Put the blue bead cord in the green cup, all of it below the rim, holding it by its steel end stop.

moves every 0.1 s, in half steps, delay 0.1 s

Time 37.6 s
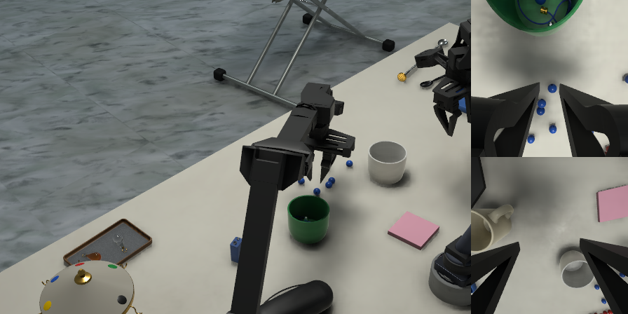C538 R605724556502600500422501437066 L533752549498600500408499540021

hold
L501494518
hold
L499484514506500498508
L499492514
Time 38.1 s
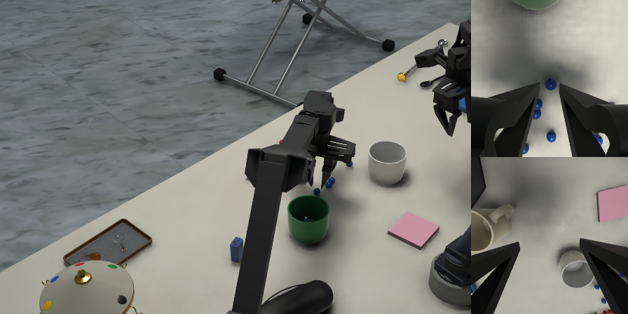C538 R605724556502600500422501437066 L533758553498600499408498539021

L499506518
L501516518
L501518516
L503508514
L501500512
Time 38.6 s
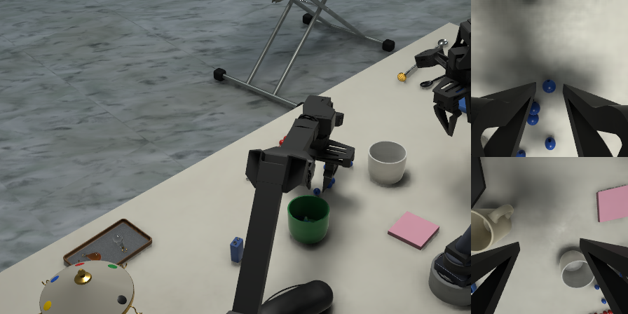C538 R605724556501600500422501437066 L533762554498600499408498539029

hold
hold
L500490506504498498470
hold
hold
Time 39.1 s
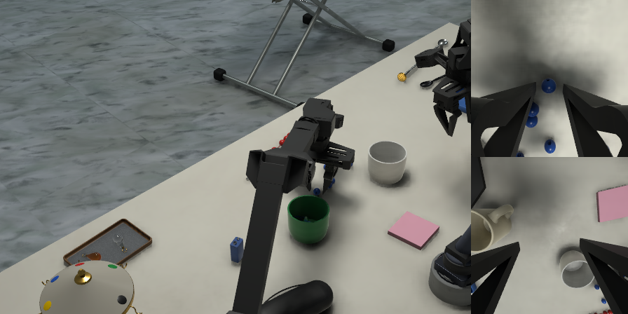C538 R605724556501600500422501437066 L534763555498600500408498539026

L498488506502500500500
hold
L498472506
L498448506
L498416494
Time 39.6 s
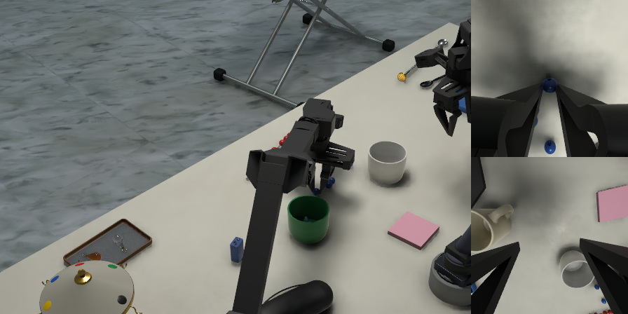C538 R605724556501600500422501437066 L534763554498600500408499539014

L495384474506500498500
L492364456
L489368438
L489390428
L488408424
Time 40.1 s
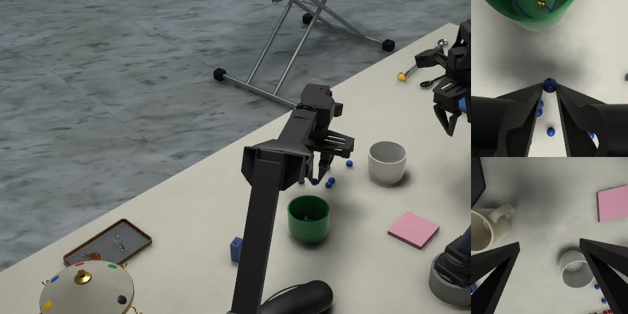C538 R605724556501600500422501437066 L532750548498600498408499539014

L488432418
L486462409
L486504413
L488542426
L494560452
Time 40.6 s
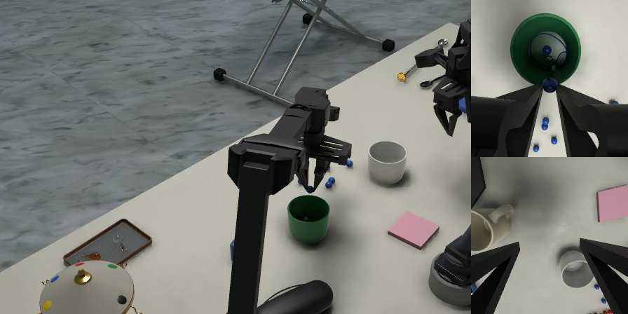C538 R605724556501600500422501437066 L528744531498600498408499539014

L499558474
L504534490
hold
L504500502504500498500
L504494502
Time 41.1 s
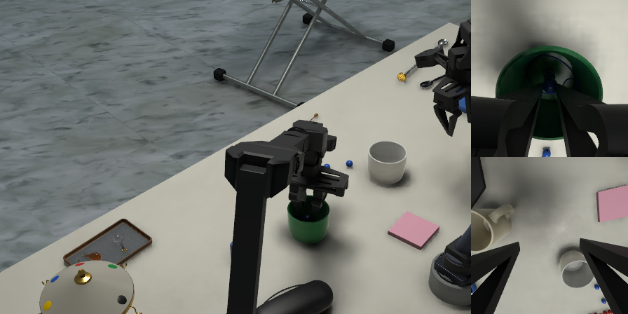C538 R605724556501600500422501437066 L527756524498600500408499539014

L502486506504500498500
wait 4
L502484506504500500510
L502484506504500500507
hold
hold
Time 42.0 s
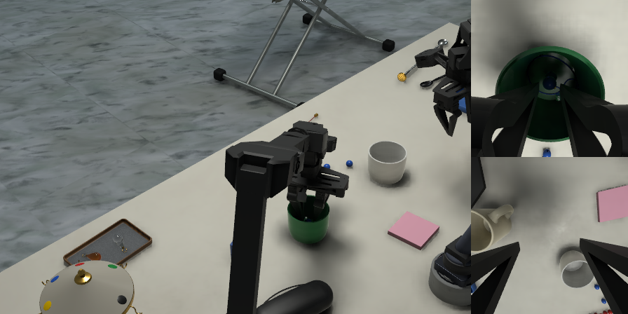C538 R605724556501600500422501437066 L527756524498600500408499539021

L502474506504500498500
L502452504
L504420510506498496500
L511380525512498493500
L521370553518496493500
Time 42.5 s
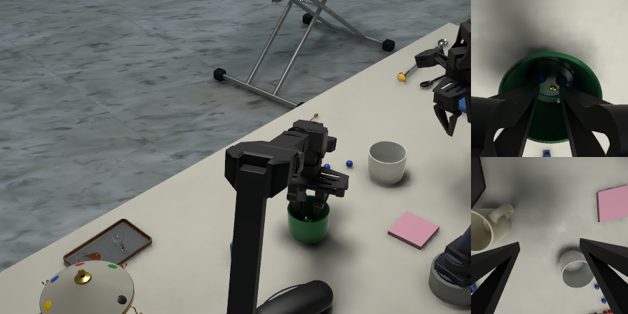C538 R605724556501600500422501437066 L526754523498600498408499539021

L534398586520496493500
L541438608520494493500
L543488610516496495500
L541514602514496495500
L537524596514496495500
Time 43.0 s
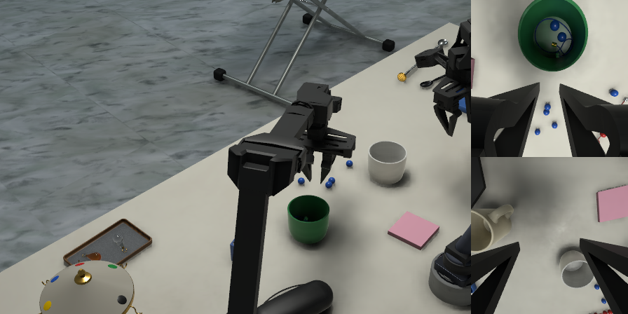C538 R605724556501600500422501437066 L532741538501600507407499536021

L535530594514496495500
L533542595516496495500
L530550585516496495500
L525550567514498495500
L518536545
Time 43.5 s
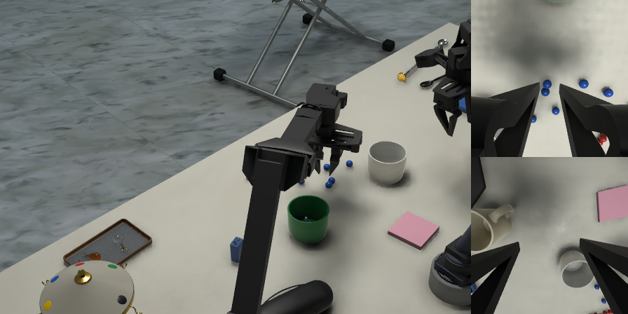C538 R605724556501600500422501437066 L538751555503599513405499533021

L513514527
L511496517508500498500
hold
hold
L512496509506500498509
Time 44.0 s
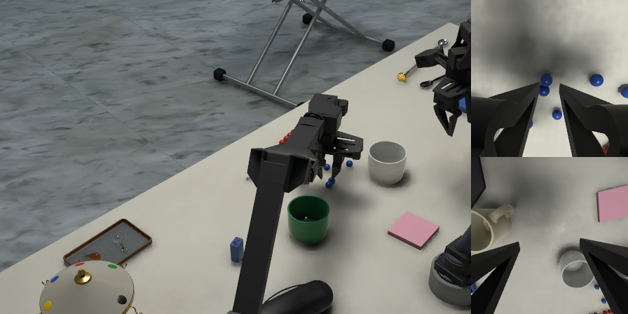C538 R605724556501600500422501437066 L540758559504599515405499532021

L514510507
L514518507
L512520503
L508512502
hold
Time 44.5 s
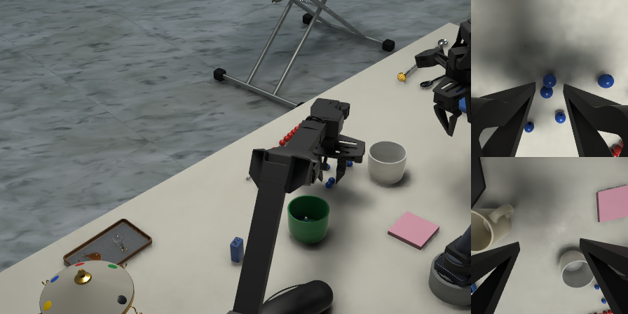C538 R605724556501600500422501437066 L541761560505599517405499532030

hold
hold
L502496498
L500498494
L500496496
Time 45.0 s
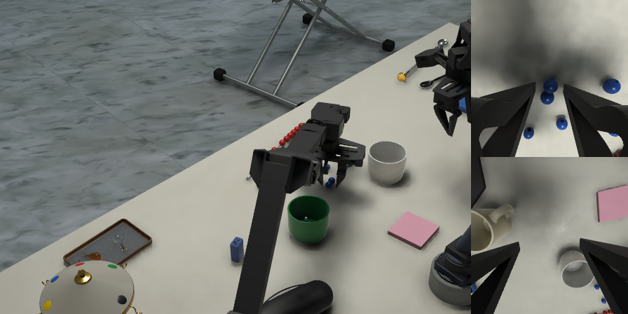C538 R605724556501600500422501437066 L541764560505599516405499532030

hold
hold
L500490498502500500470
hold
hold
